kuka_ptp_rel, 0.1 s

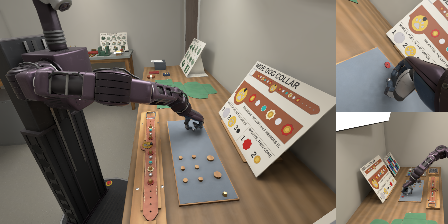R joints 94 7 -117 82 61 -41 64, 556 103 895, 0 0 -100, 86 52 0, 6, tips 14 26 90, 15 53 91, 6 36 62, -8 34 56, -18 33 50. Torso joints 663. Camera 642 -545 1339, -26 84 -48, 96 28 -4

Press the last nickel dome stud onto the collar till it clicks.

PTP_REL {A1 -0.19, A2 0.02, A3 -0.03, A4 0.08, A5 -0.37, A6 -0.01, A7 0.26}
GRIP(6.6)
